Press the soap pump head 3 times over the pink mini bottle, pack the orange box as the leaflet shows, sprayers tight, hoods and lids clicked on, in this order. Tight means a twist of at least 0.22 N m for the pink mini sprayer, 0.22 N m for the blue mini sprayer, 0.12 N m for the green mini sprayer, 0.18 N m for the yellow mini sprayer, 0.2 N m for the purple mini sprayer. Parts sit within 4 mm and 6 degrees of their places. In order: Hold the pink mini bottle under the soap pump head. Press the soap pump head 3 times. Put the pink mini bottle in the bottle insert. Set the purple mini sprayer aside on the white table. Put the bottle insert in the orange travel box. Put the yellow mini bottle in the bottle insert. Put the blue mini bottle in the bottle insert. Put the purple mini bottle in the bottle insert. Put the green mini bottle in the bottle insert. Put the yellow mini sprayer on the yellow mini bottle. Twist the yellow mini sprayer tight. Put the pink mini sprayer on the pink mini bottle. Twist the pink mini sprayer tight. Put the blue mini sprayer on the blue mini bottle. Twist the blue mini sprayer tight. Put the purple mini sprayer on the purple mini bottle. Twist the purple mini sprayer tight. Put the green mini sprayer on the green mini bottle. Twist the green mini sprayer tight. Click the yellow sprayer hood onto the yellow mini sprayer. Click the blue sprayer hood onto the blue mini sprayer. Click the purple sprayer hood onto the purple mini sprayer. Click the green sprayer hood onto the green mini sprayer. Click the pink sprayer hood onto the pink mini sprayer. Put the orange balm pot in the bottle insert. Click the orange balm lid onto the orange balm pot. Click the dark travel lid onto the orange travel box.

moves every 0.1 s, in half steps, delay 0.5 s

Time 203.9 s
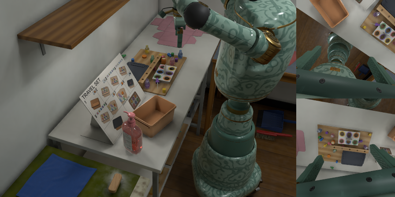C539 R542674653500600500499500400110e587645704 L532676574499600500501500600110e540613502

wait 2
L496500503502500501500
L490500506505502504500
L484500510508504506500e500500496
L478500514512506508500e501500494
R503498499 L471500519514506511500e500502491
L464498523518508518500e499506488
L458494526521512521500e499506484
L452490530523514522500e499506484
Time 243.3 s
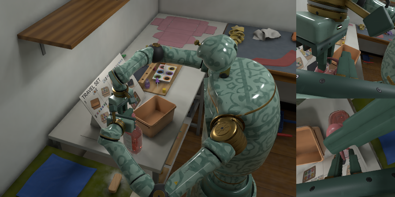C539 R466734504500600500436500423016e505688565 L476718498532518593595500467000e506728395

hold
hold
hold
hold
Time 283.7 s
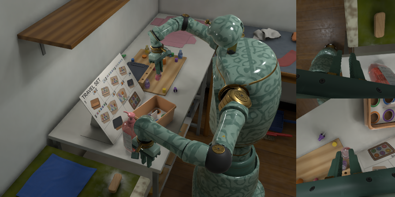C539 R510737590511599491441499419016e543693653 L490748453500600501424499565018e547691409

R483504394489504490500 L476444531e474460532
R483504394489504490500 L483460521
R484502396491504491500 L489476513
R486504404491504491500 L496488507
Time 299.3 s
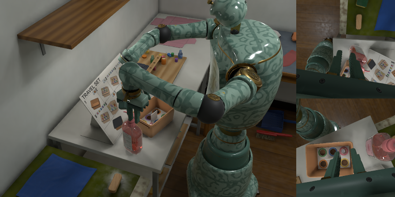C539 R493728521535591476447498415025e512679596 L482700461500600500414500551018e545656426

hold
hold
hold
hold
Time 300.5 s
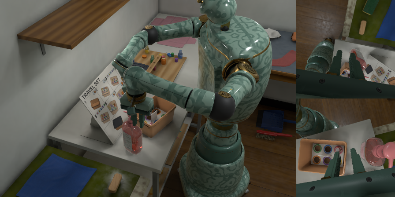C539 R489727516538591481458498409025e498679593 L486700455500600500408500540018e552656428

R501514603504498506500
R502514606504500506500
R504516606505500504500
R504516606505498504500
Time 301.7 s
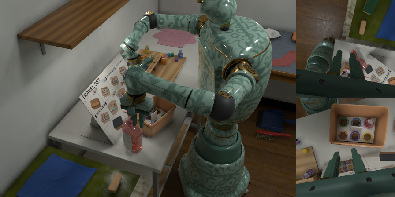C539 R490735569528595484459497409028e503680647 L485700455500600500408500540018e552656428

R502514606505498504500
R502516606504500506500
R502516606504500506500
R502514606505498504500
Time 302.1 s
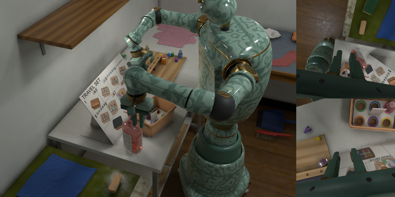C539 R491739592524596486459497409028e514682665 L485700455500600500408500540018e552656428

R502514606505498504500
R502514606504500506500
R502514606504500506500
R502514606504500506500
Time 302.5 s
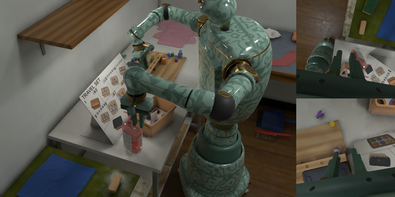C539 R491742612520597488460498409028e525682675 L485700455500600500408500540018e552656428

R502516606504500506503
R500514605505500507500
R500514605505500507500
R503514604504500506500
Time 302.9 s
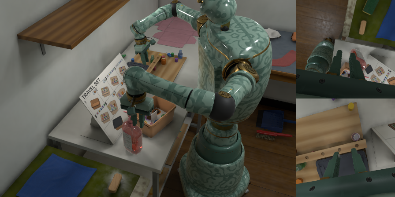C539 R492745638516598491460498408028e543681686 L486700455500600500408500540018e552656428

R502514606504500506500
R502514606504500506500
R502514606504500506500
R500514605504498506500
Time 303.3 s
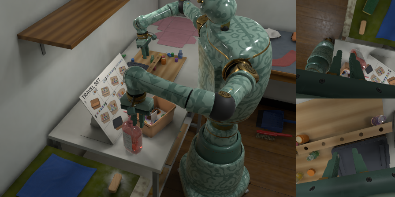C539 R492749661512599494461499408031e554680690 L486700455500600500408500540018e552656428

R500514605505498507500
R500514605505500507500
R501514603504500506500
R501514594504500506500
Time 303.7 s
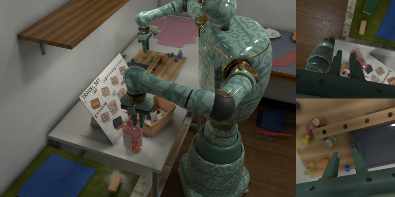C539 R493752682508600495461499408031e559678691 L486700455500600500408500540018e552656428

R500512578504500506500
R500508555
R499504533
R499502515
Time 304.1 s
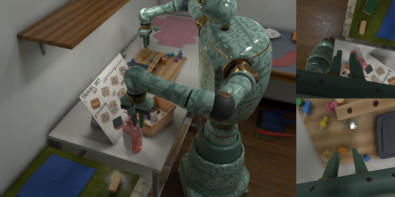C539 R494755705504600498462499408031e559678691 L486700455500600500408500540018e552656428

R498500504502500501500
hold
hold
hold
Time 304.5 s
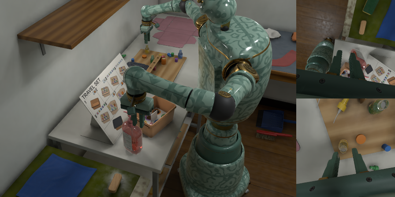C539 R494758723501600499462499407031e554681690 L486700455500600500408500540018e552656428

hold
R498500499
hold
R498500499
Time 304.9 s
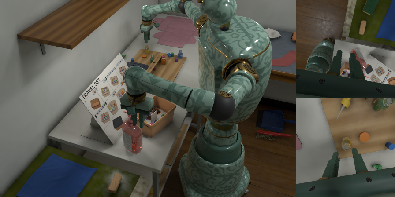C539 R494758724500600500462500407031e554681690 L486700455500600500408500540018e552656428

hold
hold
hold
R501506498
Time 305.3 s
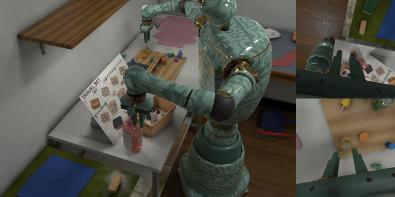C539 R494758724500600500462500407031e554681690 L486700455500600500408500540018e552656428

R501514498
R501526498
R501534498
R503536499
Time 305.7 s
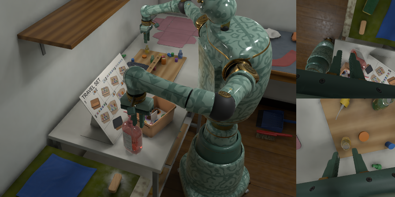C539 R493758724500600500462500407031e554681690 L486700455500600500408500540018e552656428

R503532499
R503520499
R500510500
R500504500
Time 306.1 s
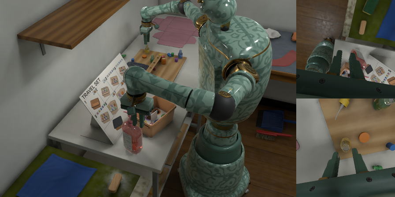C539 R493761723500600500462500407031e553682689 L486700455500600500408500540018e552656428

hold
hold
R500498500500500500469
hold
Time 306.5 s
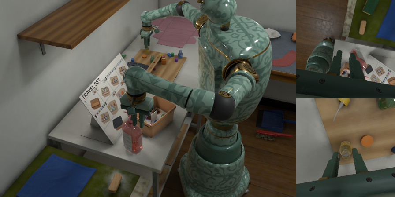C539 R494768723500600500462500407031e551684689 L486700455500600500408500540018e552656428

hold
hold
hold
hold
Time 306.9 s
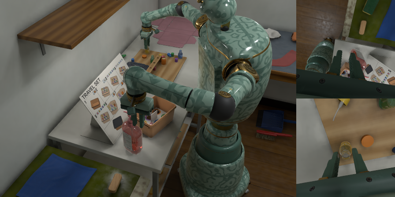C539 R494769723500600500462500407031e550685688 L486700455500600500408500540018e552656428

R502490501
R501478498
R502460492
R502450483
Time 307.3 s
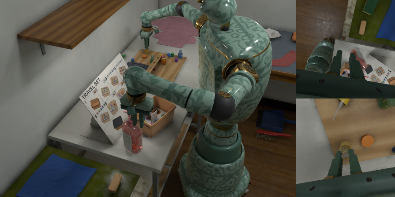C539 R494769723500600500462500407016e550685688 L486700455500600500408500540018e552656428

R500450462
R499456442
R499468420
R499480402
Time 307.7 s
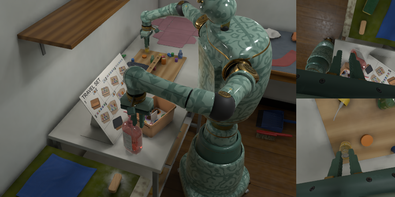C539 R494767723500600500462500407016e551684689 L486700455500600500408500540018e552656428

R499486393
R498488390
R497488392
R497490392
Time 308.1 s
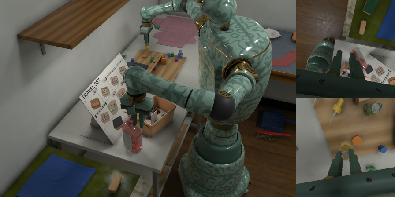C539 R493756715500600500462500407016e558679691 L486700455500600500408500540018e552656428

R500490391
R500488391
R497488392
R498488390499498497500
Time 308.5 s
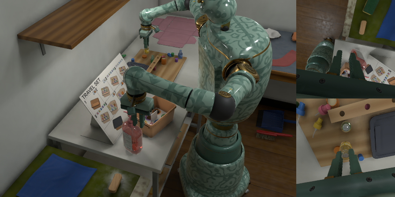C539 R492752690500600501462500408016e562676691 L486700455500600500408500540018e552656428

R499488393
R498488394
R499488393e441516480
R497488392
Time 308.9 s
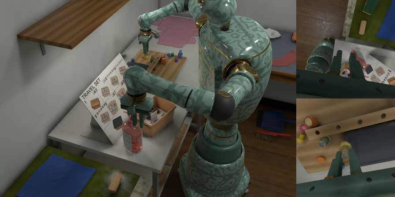C539 R492750670499600500462500408016e560677691 L486700455500600500408500540018e552656428

R496486394
R498488394
R498488394
R498488394
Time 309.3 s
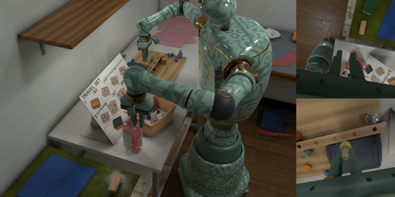C539 R491747647500600500463500407016e549682688 L486700455500600500408500540018e552656428

R498488394
R498488394
R498488394
R498486394
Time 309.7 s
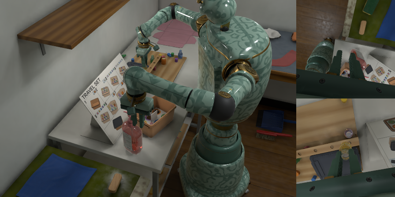C539 R489744620500600500463500407016e529686678 L486700455500600500408500540018e552656428

R498486394
R498486394498498499500
R496486394
R496486394e465496403
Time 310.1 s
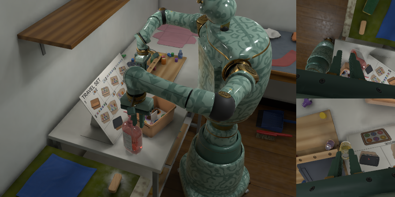C539 R489742600500600501463501407016e516687667 L486700455500600500408500540018e552656428

R499486393
R498488394
R497494401
R496500411
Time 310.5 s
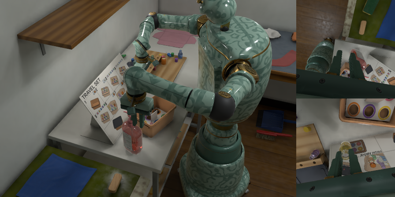C539 R488739573501600501463501407016e500684642 L486700455500600500408500540018e552656428

R497510432e500514436
R498516454e503522457
R498520477
R499518493
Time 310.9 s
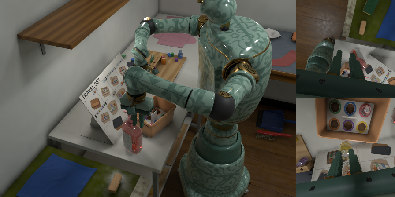C539 R487737553501600501463501407016e496683625 L486700455500600500408500540018e552656428

hold
R500502500
hold
hold
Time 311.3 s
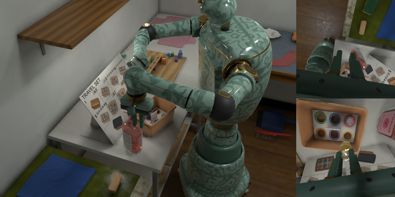C539 R487739537500600500463501407016e496684609 L486700455500600500408500540018e552656428

hold
hold
R501498503
R504498502
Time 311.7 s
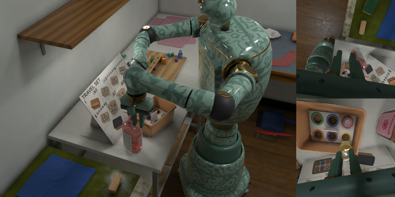C539 R486741536500600500463500407016e496686609 L486700455500600500408500540018e552656428

hold
R502500501
hold
hold
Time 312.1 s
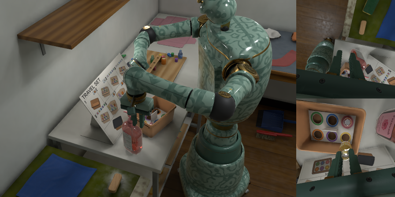C539 R486741536500600500463500407016e496686608 L486700455500600500408500540018e552656428

R500506500
R500516500
R501534498
R503548499
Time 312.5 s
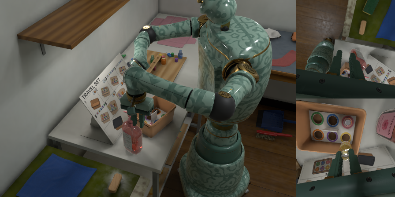C539 R487741536500600500463500407016e496686609 L486700455500600500408500540018e552656428

R500560500
R500566500
R502562501
R502552501
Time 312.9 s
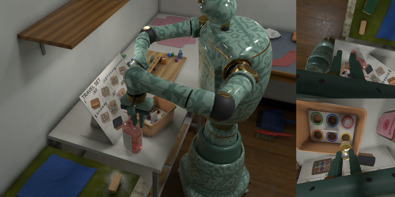C539 R486743536500600500463500407016e496687609 L486700455500600500408500540018e552656428

R502542501
R500536500
R500530500
R502524501
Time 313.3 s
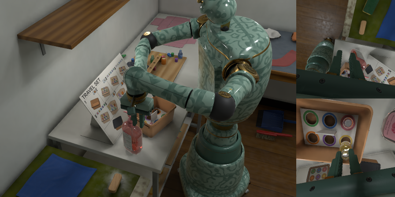C539 R486756536500600500463500407016e497696608 L486700455500600500408500540018e552656428

R502516501
R500510500
hold
hold
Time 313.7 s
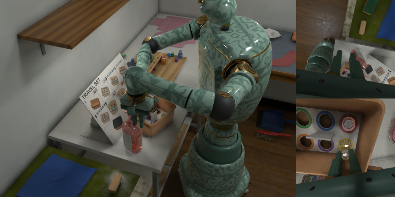C539 R486767536500600500464500407016e500703607 L486700455500600500408500540018e552656428

R502502501
hold
hold
hold
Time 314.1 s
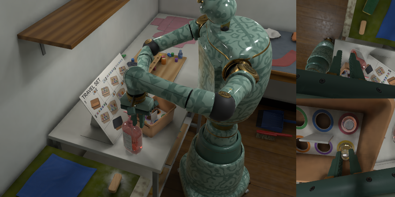C539 R486770536500600500463500407016e500704607 L486700455500600500408500540018e552656428

R502502501500500500515
R502502501500500500509
hold
hold
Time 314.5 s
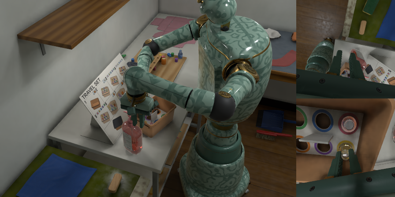C539 R486770536500600500463500407016e500704607 L486700455500600500408500540018e552656428

R500496500
R500488500
R500476500
R502458501
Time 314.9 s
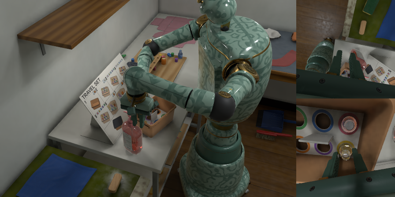C539 R486770536500600500463500407025e500705607 L485700455500600500408500540018e552656428

R501442503e490470506
R504436515e489466517
R504440533e489464532
R506456556e491472556
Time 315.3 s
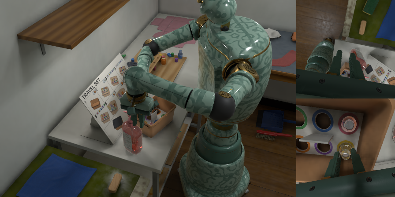C539 R486769536500600500464500407025e500703607 L485700455500600500408500540018e552656428

R507476577e497484574
R510492594e505492589
R512500604e514496598
R512502608e524500601
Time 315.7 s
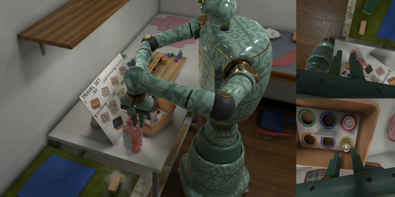C539 R487757538500600500463500407025e497696612 L486700455500600500408500540018e552656428

R512504608503500499503
R514504609
R514504609
R512504608
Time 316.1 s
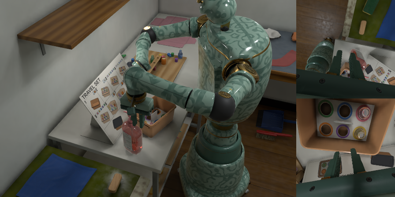C539 R488752556499600499463499407025e499694631 L485700455500600500408500540018e552656428

R512504608500502500500
R512504608
R512504608
R512504608
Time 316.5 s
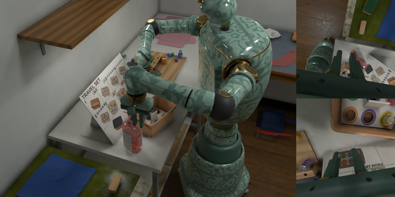C539 R491752579499600500464500407028e507693653 L486700455500600500408500540018e552656428

R510504607
R511502605
R512502604
R519502603
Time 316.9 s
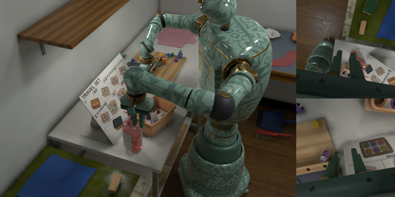C539 R493753602499600499463499407028e523690672 L486700455500600500408500540018e552656428

R527502600
R539502593
R553504588
R562504583
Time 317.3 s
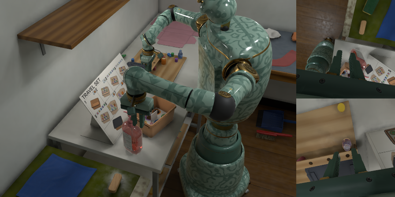C539 R496754623500600499463499407028e537687682 L486700455500600500408500540018e552656428

R567502582500502500503
R568502580
R570504581e588464494
R569504582e586470488
